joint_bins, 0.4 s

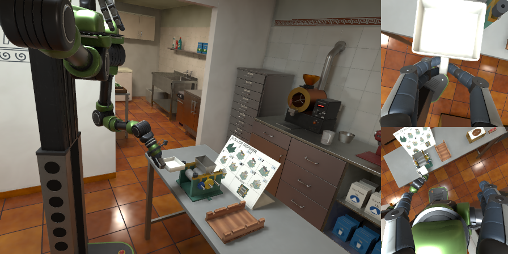R joints 90 101 135 -21 81 -12, 180 -247 1694, 43 0 -90, -2 -100 -1, 126, tips 0 -75 146, 12 74 147, -12 74 147. L joints -48 -18 119 -10 -57 159, 372 6 1025, 36 20 -91, 47 -88 -1, 9, tips 0 12 144, 12 -14 147, -12 -15 146. Torso joints 823. Base. Camera 285 -1094 1666, 19 92 -34, 98 -16 10

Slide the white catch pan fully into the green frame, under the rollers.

128 129 128 128 127 128 255 128 128 128 128 128 128 128 128 128 126 140 69 125 175 134 0 128 128 128 128 128 128 128 128 128 128 128 128 128
